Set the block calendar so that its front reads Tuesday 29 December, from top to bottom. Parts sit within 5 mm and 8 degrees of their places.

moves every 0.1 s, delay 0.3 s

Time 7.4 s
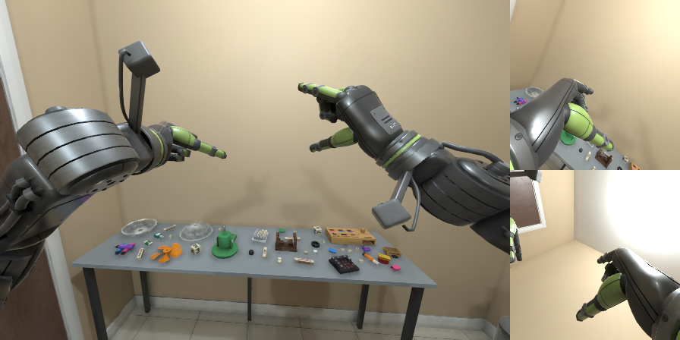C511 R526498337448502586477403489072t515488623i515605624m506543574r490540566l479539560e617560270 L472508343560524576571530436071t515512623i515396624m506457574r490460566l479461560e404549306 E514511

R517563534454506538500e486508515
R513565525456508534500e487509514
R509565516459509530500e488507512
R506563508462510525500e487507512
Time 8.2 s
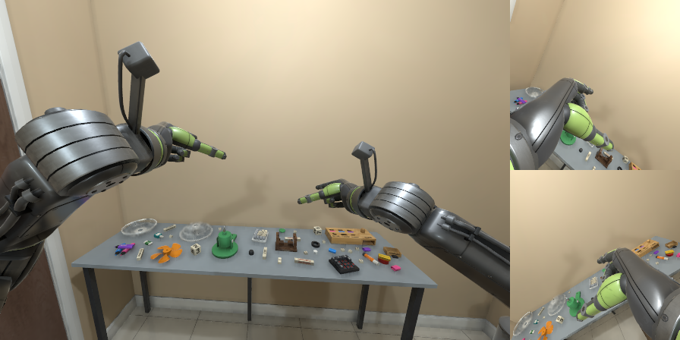C511 R539547364431538561566499575072t515488623i515605624m506543574r490540566l479539560e610570278 L471509343560524576571530436071t515512623i515396624m506457574r490460566l479461560e403549305 E514511

R501534489478508509500
R501527490482506506500
R501520492486504504500
R501514494490503503500
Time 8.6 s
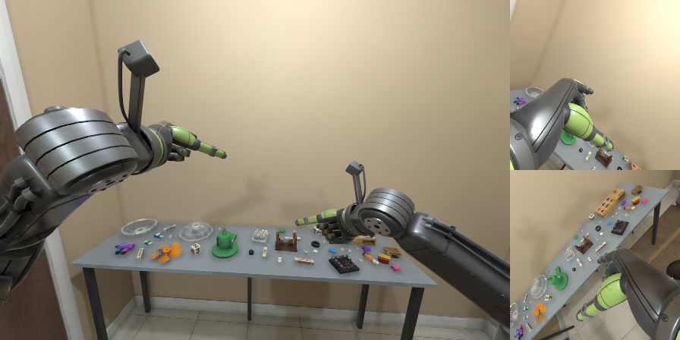C511 R539568361429547553571545555072t515488623i515605624m506543574r490540566l479539560e607574281 L472508343560524576570530436071t515512623i515396624m506457574r490460566l479461560e404549305 E514511

R501509497494502502500
hold
R502502500
hold
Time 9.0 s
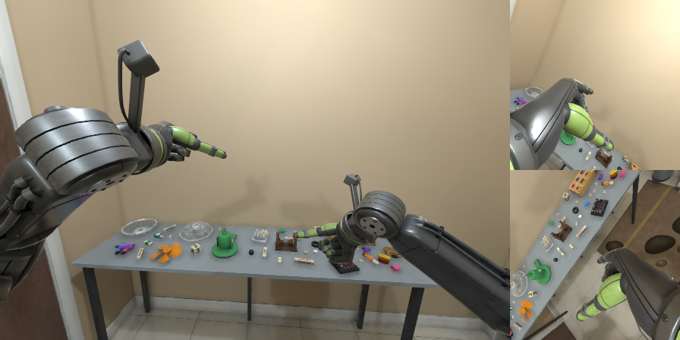C511 R539578356429553547570560538072t515488623i515605624m506543574r490540566l479539560e606576282 L472508343560524576571530436071t515512623i515396624m506457574r490460566l479461560e404549305 E514511

hold
hold
hold
R502501502
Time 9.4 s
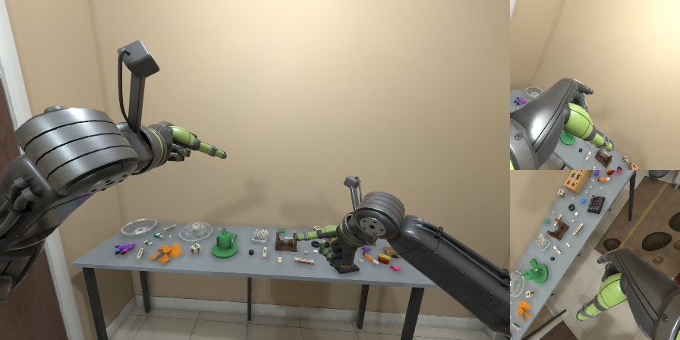C511 R539579356429553547570561536072t515488623i515605624m506543574r490540566l479539560e606576282 L472508343560524576570530436071t515512623i515396624m506457574r490460566l479461560e404549305 E514511

R503502503
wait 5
B503500501
B509500502
B516499503
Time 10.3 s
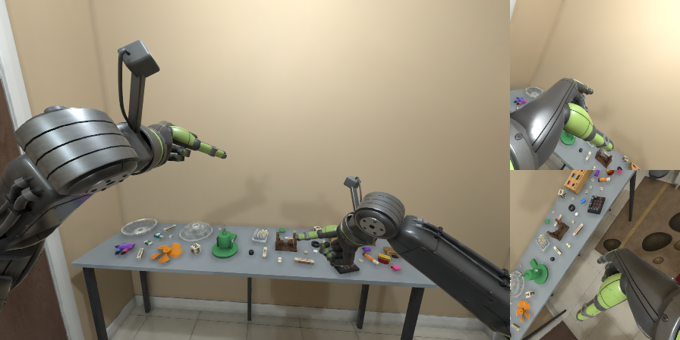C511 R539579356429553547570561536072t515488623i515605624m506543574r490540566l479539560e606577282 L472508343560524576570530436071t515512623i515396624m506457574r490460566l479461560e404549305 E514511

B523499505
B529499506
B535499507
B540499508
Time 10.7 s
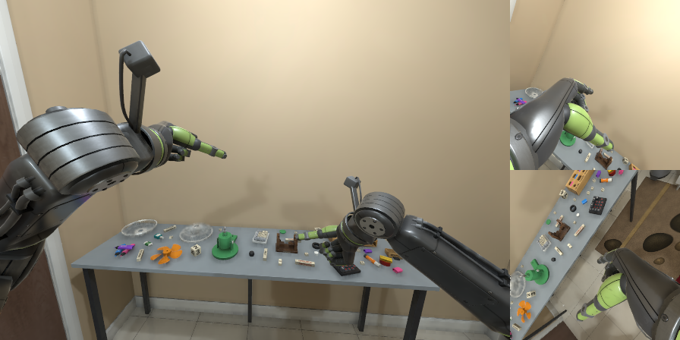C511 R539578357429553547570561537072t515488623i515605624m506543574r490540566l479539560e606577283 L472508343560524577571530436071t515512623i515396624m506457574r490460566l479461560e404549307 E514511

B545499510
B549499511
B553499511
B556498512
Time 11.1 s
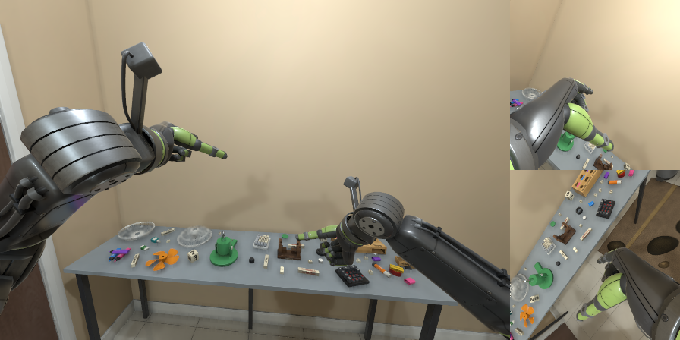C511 R539579357429553547570561536072t515488623i515605624m506543574r490540566l479539560e606577282 L472508344560524576570530436071t515512623i515396624m506457574r490460566l479461560e404549306 E514511

B559497513
B561498514
B561499513
B560499512
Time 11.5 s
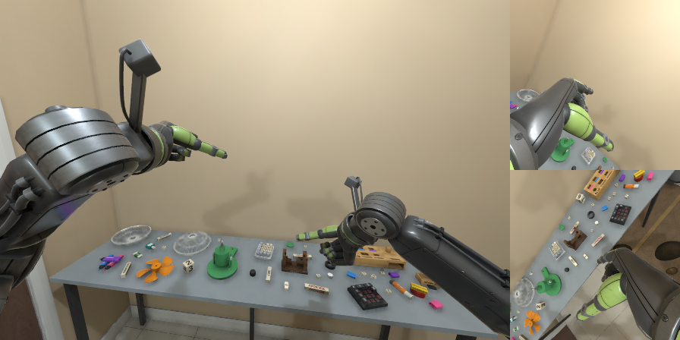C511 R540579355430554546570561536072t515488623i515605624m506543574r490540566l479539560e608577279 L472509342560524576571529436071t515512623i515396624m506457574r490460566l479461560e406549304 E514511

B559498512
B557499512
B554499511
B551499510
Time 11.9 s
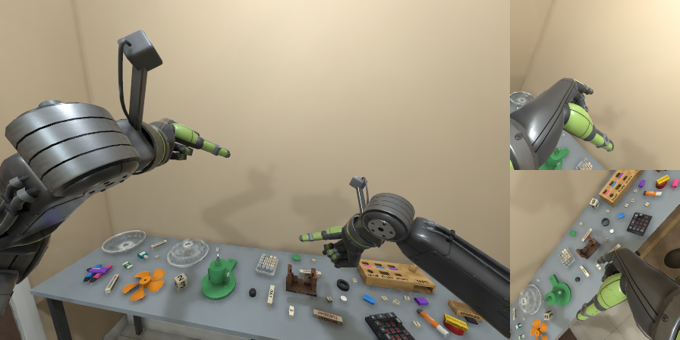C512 R541579353429553547570561536072t515488623i515605624m506543574r490540566l479539560e609577276 L474508340560524576570530436071t515512623i515396624m506457574r490460566l479461560e407547303 E514511

B548499510
B543499510
B537498508
B532499507
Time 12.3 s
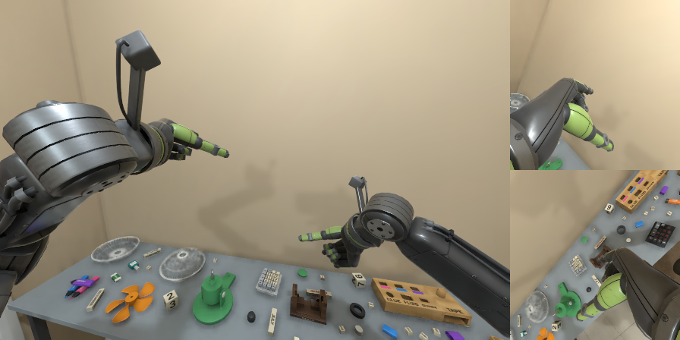C512 R541579353429554546570561536072t515488623i515605624m506543574r490540566l479539560e610577276 L473508340560524576571530436071t515512623i515396624m506457574r490460566l479461560e407547302 E514511

B526499505
B520499504
B513499503
B506500502
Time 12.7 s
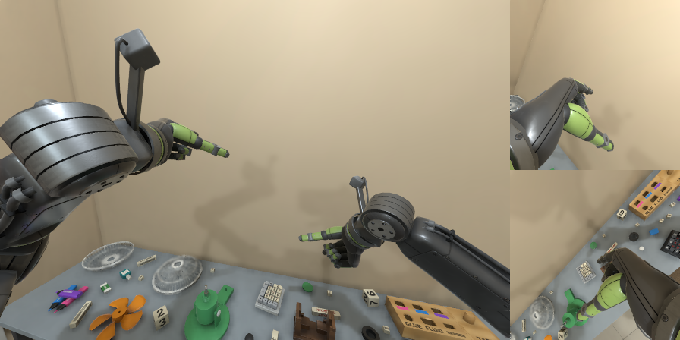C512 R541579353429553546570561536072t515488623i515605624m506543574r490540566l479539560e610577276 L473508340560524576570530436071t515512623i515396624m506457574r490460566l479461560e407547302 E514511

hold
hold
hold
hold
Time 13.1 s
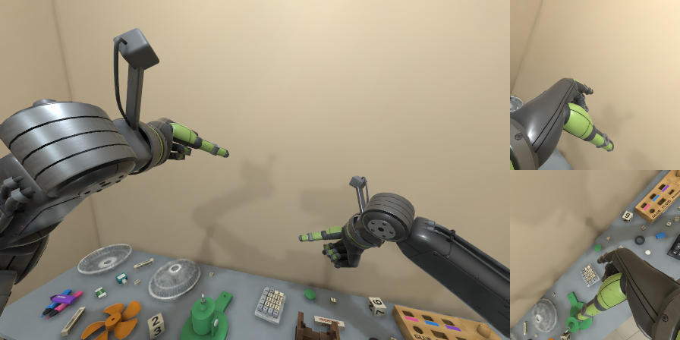C512 R541579353429554546570561536072t515488623i515605624m506543574r490540566l479539560e610577276 L473508340560524576571530436071t515512623i515396624m506457574r490460566l479461560e407547302 E514511

hold
hold
hold
hold
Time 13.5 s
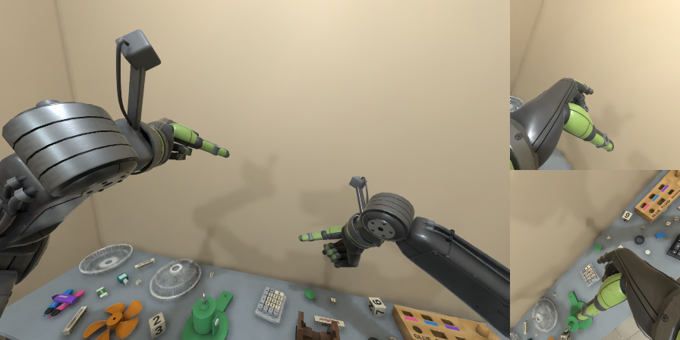C511 R541579354429553547570561536072t515488623i515605624m506543574r490540566l479539560e610577277 L474508340560524577571530436071t515512623i515396624m506457574r490460566l479461560e408547303 E514511

hold
L502500497
hold
E501509
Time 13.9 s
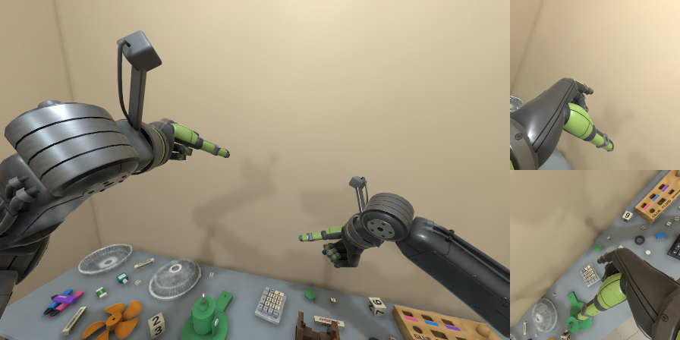C512 R541579353429553546570561536072t515488623i515605624m506543574r490540566l479539560e610577277 L474508340560524576570530436071t515512623i515396624m506457574r490460566l479461560e408547303 E514511

R501501498 L502500499 E505532
E509561
E512583
E512584
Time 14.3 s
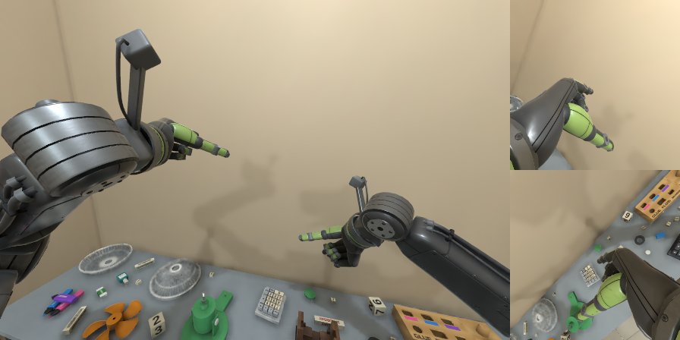C512 R541579353429553547570561536072t515488623i515605624m506543574r490540566l479539560e610577277 L474508340560524576570530436071t515512623i515396624m506457574r490460566l479461560e408547303 E514512

E509564
hold
hold
hold
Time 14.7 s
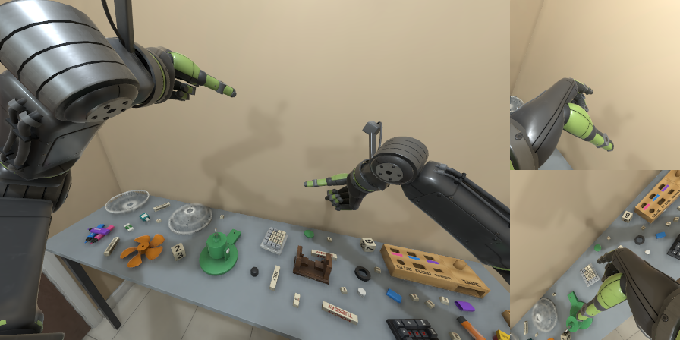C529 R547571351432553550572561533072t515488623i515605624m506543574r490540566l479539560e612569271 L479501340563524574567530432071t515512623i515396624m506457574r490460566l479461560e411540306 E516529

hold
hold
hold
hold
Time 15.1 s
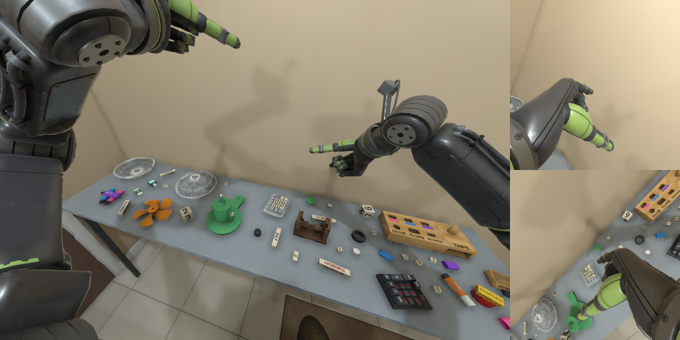C536 R549568350433553551572561532072t515488623i515605624m506543574r490540566l479539560e613566269 L481498341565524572566530431071t515512623i515396624m506457574r490460566l479461560e412537309 E517536

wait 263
L493510500498498500500t500494501i500507501
L483521502496495500500t500488501i500512501
L475531504494493500500t500487501i500512500
L469537504492492500500t500487500
L465541505491491500500t500488500i500508499
L463544506490490501500t500487500i500512500
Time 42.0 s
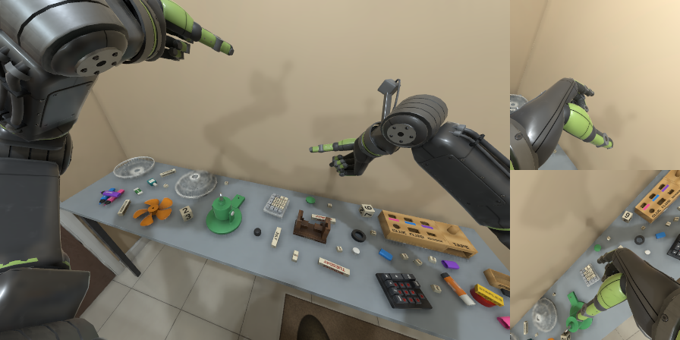C536 R549568350433553551572561532072t515488623i515605624m506543574r490540566l479539560e613566269 L476502342562526574569528433061t515507624i515404627m506457574r490460566l479461560e409539307 E517536

L462545506490490501500t500487500i500513500e454527452
L462546506490489501500t500489500i500511500e454522445
L462546506490489500500t500497500i500503500m500500499r500500499e459518442
L462546506490490500500t500499500i500503500m500499500e464517441
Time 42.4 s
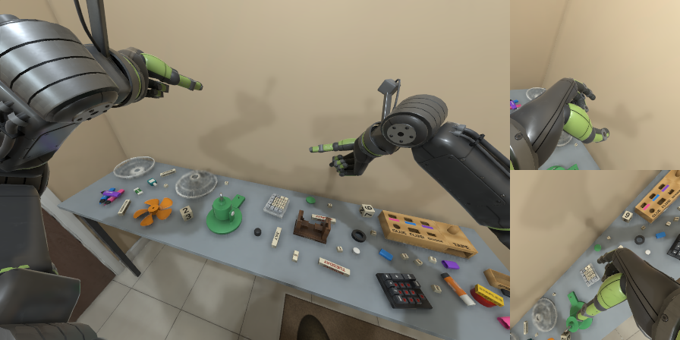C536 R549568350433553551572561532072t515488623i515605624m506543574r490540566l479539560e613566269 L461520345552536578577519440039t515491624i515416625m506457574r490460566l479461560e397549300 E517536

L462545506490490501500t500498500m500499500
L462545507490489501500t500498500i500503500m501500500
L461545507490489500500t500493499i500508499m500500498r500499498l500500498
L461545507490490500500t500498500i500502500m500501500r500499500l500499500
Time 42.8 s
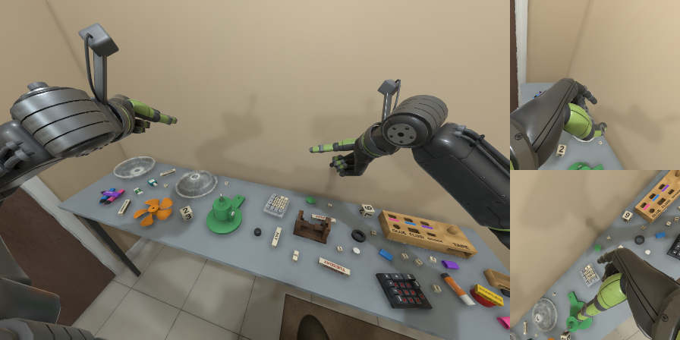C536 R549568350433553551572561532072t515488623i515605624m506543574r490540566l479539560e613566269 L442541349539547579586511450027t515483624i515425625m506457574r490460566l479461560e384556283 E517536

L461545507490490501500i500498500m500500501r500500501l500500501
L461545507490489501500t500502500l500500501
L461546508490489500500
L462545508490490500500t500501500
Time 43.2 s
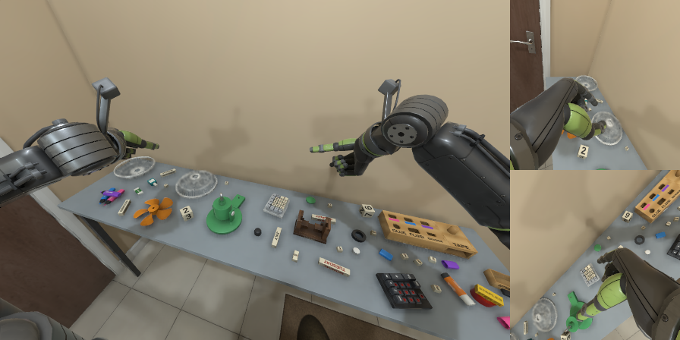C536 R549568350433553551572561532072t515488623i515605624m506543574r490540566l479539560e613566269 L424562352527559576593505463019t515478624i516431625m506456573r490460565l479461558e378558267 E517536

L461545507490489500500
L461545507490489501500
L461546507490490501500
L461546508491490500500
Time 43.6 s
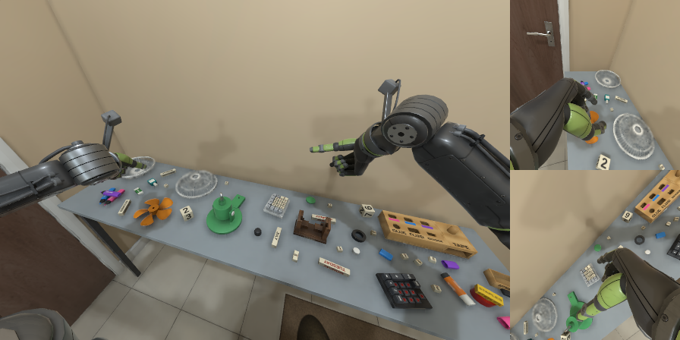C536 R549568350433553551572561532072t515488623i515605624m506543574r490540566l479539560e613566269 L405582356516570570597500478023t515479624i516426625m507456574r490460566l479461560e376556260 E517536

L461546508491489500500
L462546508490489501500
L462547509490490501500
L463546509491490500500
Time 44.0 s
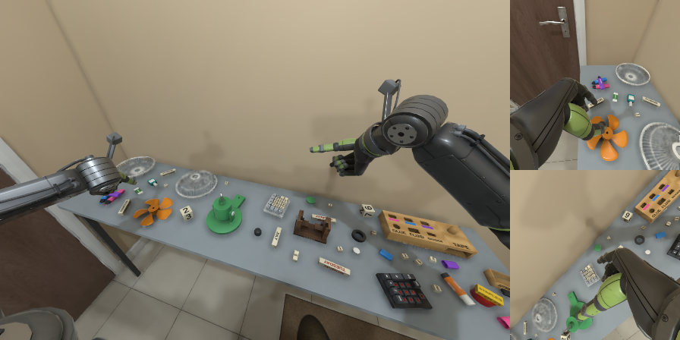C536 R549568350433553551572561532072t515488623i515605624m506543574r490540566l479539560e613566269 L387603360505580560600499493023t515480624i515426625m507456574r490460566l478461560e376556262 E517536

L467543508492491500500
L473539508494493500500
L484534509496496500500
L494526509498498501500
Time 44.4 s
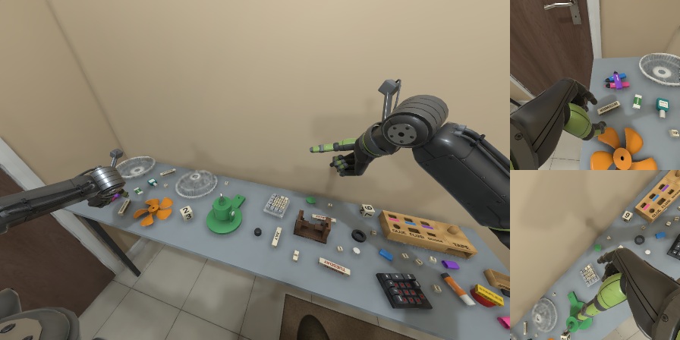C536 R549568350433553551573561532072t515488623i515605624m506543574r490540566l479539560e613566269 L369624364496588548600499509023t515480624i515426625m507456574r490460566l478461560e379560271 E517536

L500515505
hold
hold
hold
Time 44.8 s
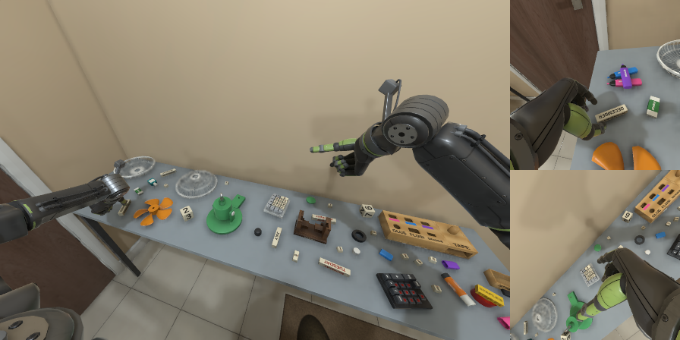C536 R549568350433554551573561532072t515488623i515605624m506543574r490540566l479539560e614566269 L360639368493591542599500516023t515480624i515426625m507456574r490460566l478461560e383566279 E517536

hold
hold
hold
hold
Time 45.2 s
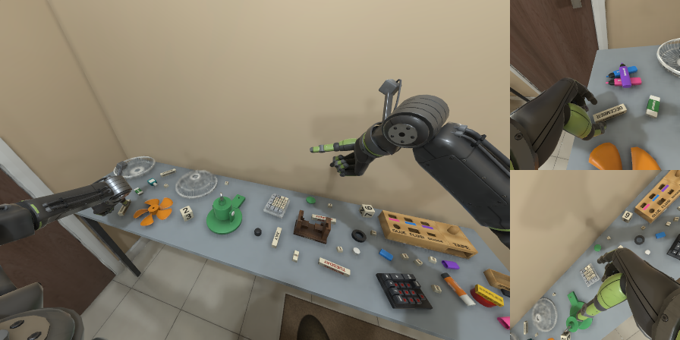C536 R549568350433553551572561532072t515488623i515605624m506543574r490540566l479539560e613566269 L360640368492591542599501516023t515480624i515426625m507456574r490460566l478461560e383567280 E517536

hold
hold
hold
hold
hold
hold
hold
L502500498
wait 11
L502501497
L502506494
L502511491t500495500i500504500
L502513493
L501513496t500496500
L501512499t500498500i500502500m500500499r500500499
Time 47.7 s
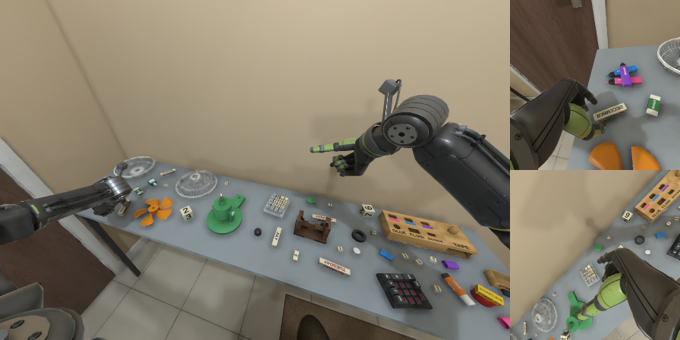C536 R549568350433553551572561532072t515488623i515605624m506543574r490540566l479539560e613566269 L360641368492591542599501517023t515480624i515426625m507456574r490460566l478461560e383567280 E517536

L501509501t500493499i500507499m500500497r500500497l500500498e507506513
L501507501t500496500i500509500m499500500r500499500l501500500e507505512
L502504501t500497500i500504500m500500501r500500501e506507509
L502503499t500498501i500503501m500500502l500500501
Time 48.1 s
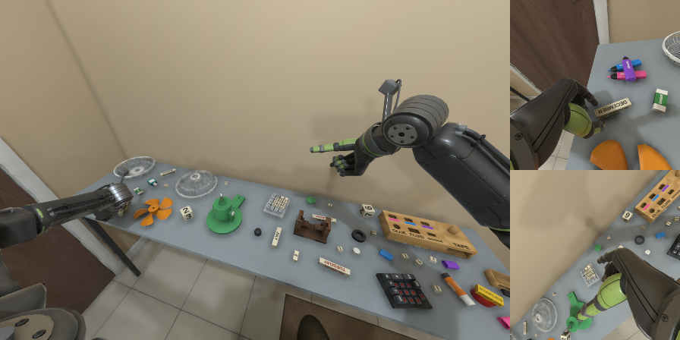C536 R549568350433553551572561532072t515488623i515605624m506543574r490540566l479539560e613566269 L360647367492591542599501516017t515475624i516430625m507456574r490460566l478461560e384569281 E517536

Lt500497500i500503500
Lt500496500i500503500
Lt500497499i500504499
Lt500493498i501508498m500500498r500500498l501500498
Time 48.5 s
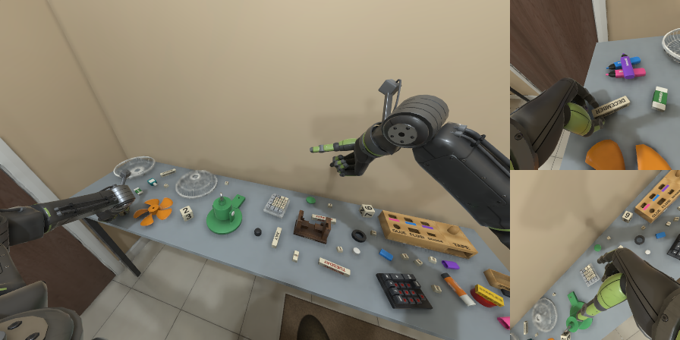C536 R549568350433553551572561532072t515488623i515605624m506543574r490540566l479539560e613566269 L360649368492591542599501517009t515471624i516436625m506456574r490460566l479461559e385569283 E517536

Lt501489497i502512496m500500497r500500497
Lm500500497l501499497
Lt501489497m500500497r500500497
Lm500500497r500500497l501500498
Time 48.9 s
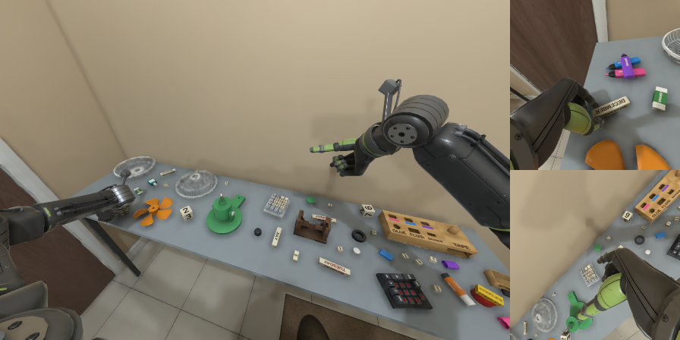C536 R549568350433553551572561532072t515488623i515605624m506543574r490540566l479539560e613566269 L360649368492591542599501516006t515469624i516439625m506456574r490460566l478461559e385569283 E517536

Lm500500497r500500497l500500498
Lm500500497r500500497l500500498
hold
Lm500500497r500499497l500499498
hold
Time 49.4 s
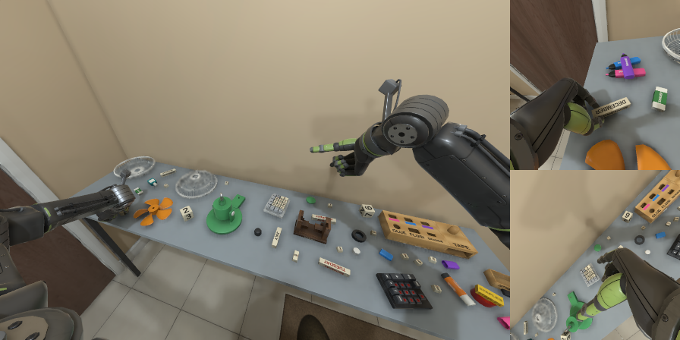C536 R549568350433553551572561532072t515488623i515605624m506543574r490540566l479539560e613566269 L360649368492591542599501516005t515468624i516440625m507456569r490460561l479460555e385569283 E517536

L502500497m500500497l500499498
L503500497m500500497r499499498l500499498
L503500497
hold
Li501510497m500499499r500498499
hold
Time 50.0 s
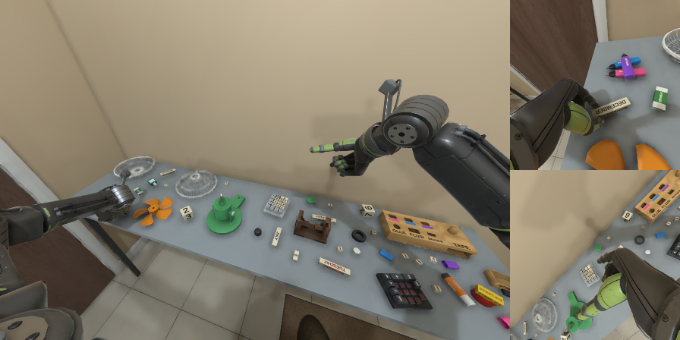C536 R549568350433553551572561532072t515488623i515605624m506543574r490540566l479539560e613566269 L360649367492591542599501516005t515468624i516440625m507456564r490459557l478459552e385569282 E517536

hold
hold
hold
hold
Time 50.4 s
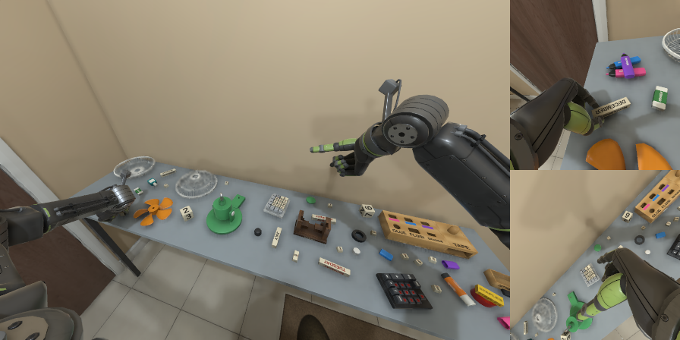C536 R549568350433553551572561532072t515488623i515605624m506543574r490540566l479539560e613566269 L360649367492591542599501516006t515468624i516440625m507455563r490457556l478458551e385569282 E517536

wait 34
R496510500500497496500t500509502i500485502 L502489498
R490521502499493492500t500512502i500483502 L502477498
R484530503498490488500t500512501i500485501 L505467497501500499500
R481535504498488486500t500511500i500489500 L511461497502500498500
R478540504498486484500t500509500i500489500 L527462497504501496500
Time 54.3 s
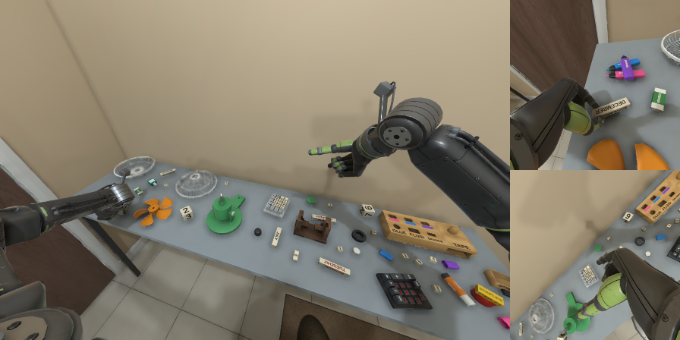C536 R548571350433557549574558534063t515492624i515597625m506543574r490540566l479539560e613567269 L360645367492591542599501516006t515468624i516440625m507455562r490457556l478458551e384568282 E517536

R476543505498485484500t500510500i500489500 L545466496507503493500
R476540509499489487500t500510500i500489500e466502523 L554470495508504492500
R478532511500494492500t500509500i500495500 L556472495508504492500
R481524511500497496500t500509500i500495500 L558474495509504491500
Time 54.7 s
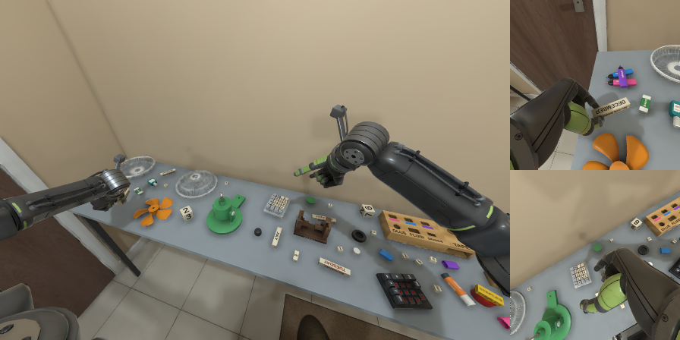C536 R539588352440572534577543547042t515506625i515581626m506543574r490540566l479539560e607569274 L369629367497589546599495515006t515468624i516440625m507455562r490457556l478458551e381564276 E517536

R485517510t500509500 L558476495509504491500
R492509506t500501499i500494499r500500499l500500499 L558477495509505491500
Rt500503500i500499500r500500499l500501500 L560478495509505491500
R502501498t500503499i500496499 L560481495509504491500t502489497
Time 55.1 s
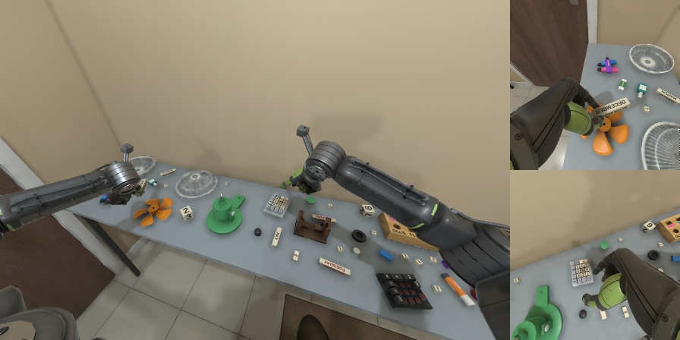C536 R529601357445579528577535554026t515517625i515573626m506543574r490540566l479539560e599572280 L392617365510581557598482508006t515468624i516440625m507455562r490457556l478458551e380561273 E517536

Rt500509499i500493499m500500498r500500498l500500499 L558484495509504491500
Rt500502500i500501500m500500501r500500501l500499500 L543490497507503493500
Rm500500501r500500501 L527495498504502495500
L518498498503502497500
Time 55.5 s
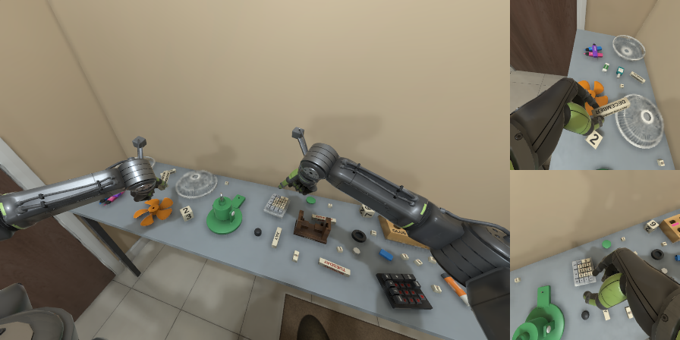C536 R528602358445579528577535554020t515521624i515569625m506543574r490540565l479540560e596573281 L418607364524570567595469498006t515468624i516440625m507455562r490457556l478458551e381562276 E517536

L518498497503502497500
L519498497502502497500
L519497498502502498500
L520497498503501498500e500505498
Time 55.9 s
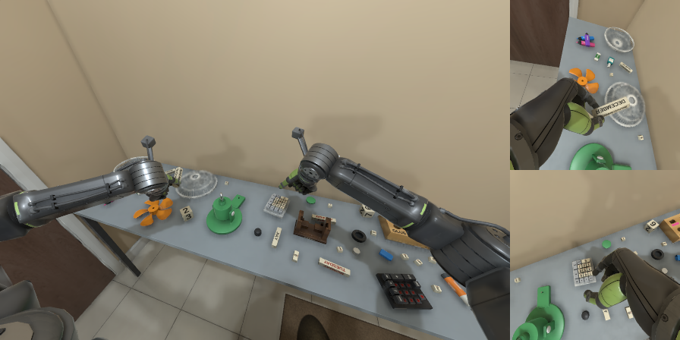C536 R528602358445579528577535554019t515523624i515571625m506543575r490540566l478538560e596573281 L430604363531564571593463493006t516468624i516440625m507455562r490457556l478458551e383563280 E517536

L520498498503501498500e501514498
L520500497503502497500e502520497
L520500498503502497500e501516497
L521499498503501497500e501513498
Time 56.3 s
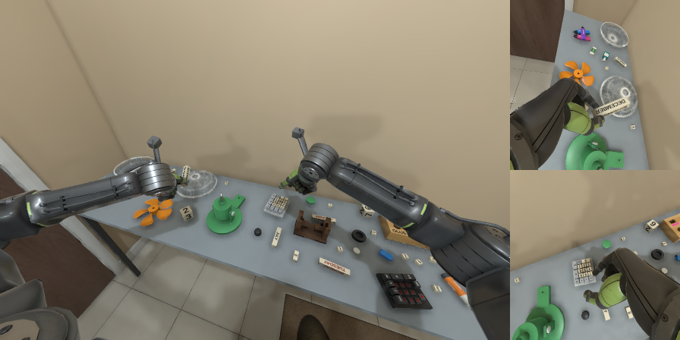C536 R528602358445578528577535554020t515523624i515571625m506543575r490540566l478538560e596573281 L437602363535560573591460490006t516468624i516440625m507455562r490457556l478458551e385566284 E517536

L521499498504501497500e502511498
L522500498504501497500e501512497
L530501497504502496500e506520500
L546503496507503494500e519537505
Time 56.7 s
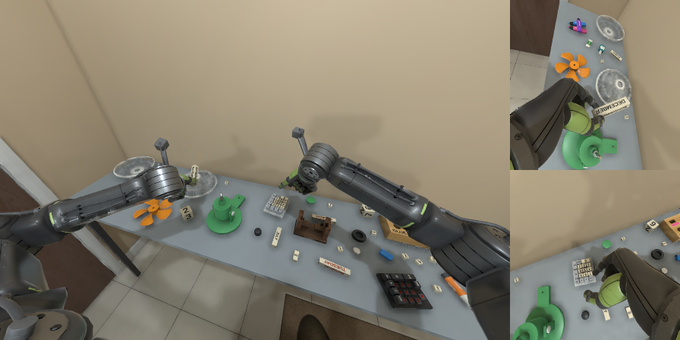C536 R528602358445578528577535554020t515523624i515571625m506543575r490540566l478538560e596573281 L446602362539555574589456486005t516468624i516440625m507455562r490457556l478458551e389576287 E517536

L559507495509504492500e533553504
L564510495510504491500e541560497
L563513495510504491500e545560487
L561516494510504491500e548558476
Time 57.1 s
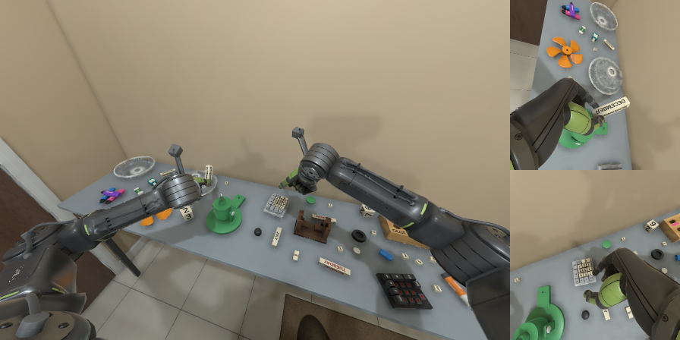C536 R528602358445579528577535554020t515523624i515571625m506543575r490540566l478538560e596573281 L461602361546545577584451478005t516468624i516440625m507455562r490457556l478458551e397590292 E517536

L560517494510504491500e549553467
L561517495511504491500e550545460
L558517495510504492500e547536457
L553516495509503492500e537524463
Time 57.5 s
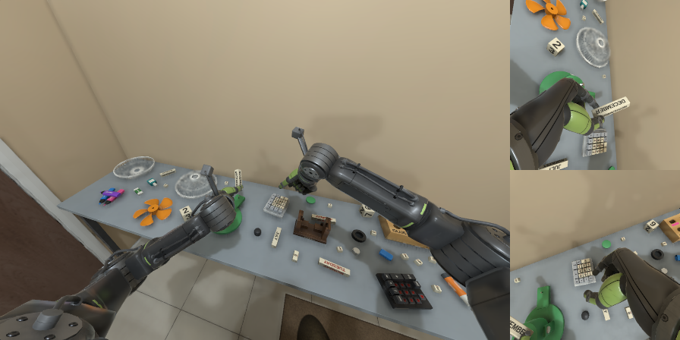C536 R527602358445578528577535554020t515523624i515571625m506543575r490540566l478538560e595573281 L488607359556526579575444465005t516468624i516440625m507455562r490457556l478458551e423617290 E517536

L545513496508503493500e521512477
L536511497506503494500e509505489
L525508498504502496500
L512504498
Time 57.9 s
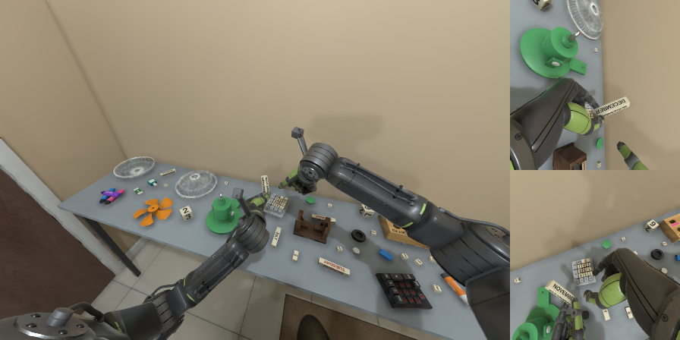C536 R527602358445578528577535554020t515523624i515571625m506543575r490540566l478538560e595573281 L512612358562508578566441454005t516468624i516440625m507455562r490457556l478458551e447634275 E517536

hold
hold
hold
hold
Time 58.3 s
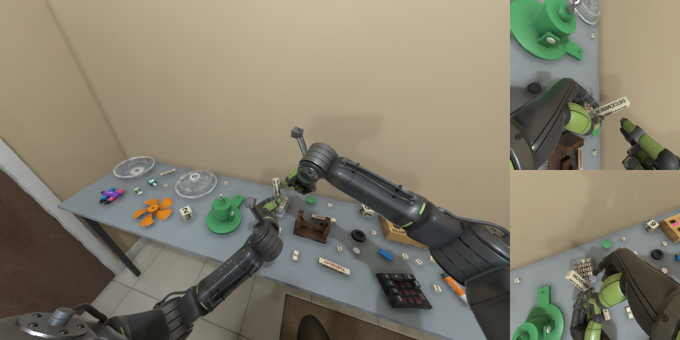C536 R527602358445578528577535554020t515523624i515571625m506543575r490540566l478538560e595573281 L521614358564502577562440450005t516468624i516440625m507455562r490457556l478458551e454635272 E517536

R501500497 L501501500
R501500496
hold
hold
R500502499
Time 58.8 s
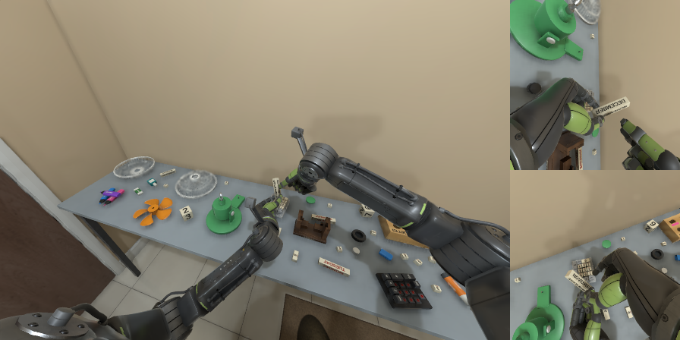C536 R527602358445578528577535554020t515523624i515571625m506543575r490540566l478538560e595573281 L521615358564502577562440449005t516468624i516440625m507455562r490457556l478458551e454635272 E517536

R497507502499501500500
R494512505498502501500t500502500
R493513507t500506499i500495499m500500499r500500499l501501499
R494512506499501500500t500501500i499500500r500501500l501501500
R495510505t500504499i500496499r500500499
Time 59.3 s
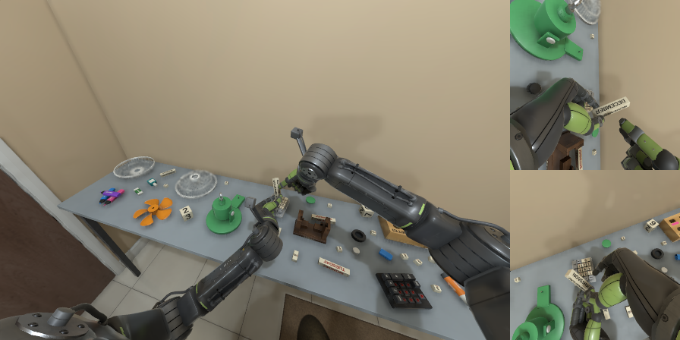C536 R526603358445579528577535553020t515523624i515571625m506543575r490540566l478538560e594573282 L521614358564502577562440449005t516468624i516440625m507455562r490457556l478458551e453635272 E517536

R495508504t500503500i500497500r500500501
R496506502i501491500m500500501
R497504501i500497501 Lt500489497
R499503500t500503500i500497500
